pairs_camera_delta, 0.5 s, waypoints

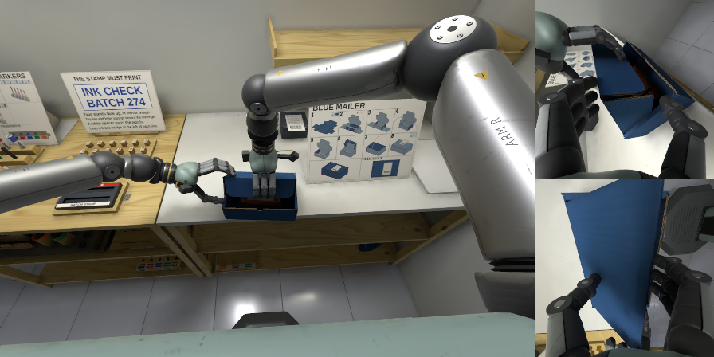R -12 9 676, 0 62 79, 4 79 -62, 73, tips 0 -45 145, 23 47 147, 0 46 147, -23 44 146. L -132 18 661, 90 20 39, -35 87 36, 92, tips 0 62 145, 23 -47 147, 0 -48 147, -23 -46 147. Base. Head -3 52. Camera 677, 0 -62 -79

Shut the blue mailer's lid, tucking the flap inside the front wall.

R: position x=+2 y=+10 z=+2 rotation rx=+4.1 ry=+1.3 rz=+1.5 grip=+3 thumb thumb_x=+0 thumb_y=-1 thumb_z=+0 index index_x=+0 index_y=+1 index_z=+0 middle middle_x=+0 middle_y=+2 middle_z=+0 ring ring_x=+0 ring_y=+2 ring_z=+0 | L: position x=-59 y=-14 z=-9 rotation rx=+0.5 ry=-0.2 rz=-0.4 grip=-21 thumb thumb_x=+0 thumb_y=-1 thumb_z=+0 index index_x=+0 index_y=-1 index_z=+0 middle middle_x=+0 middle_y=+22 middle_z=+0 ring ring_x=+0 ring_y=+22 ring_z=+0 | base forward=+0 left=+0 turn_left=+0.0 | head pan=-0.1 tilt=+0.0
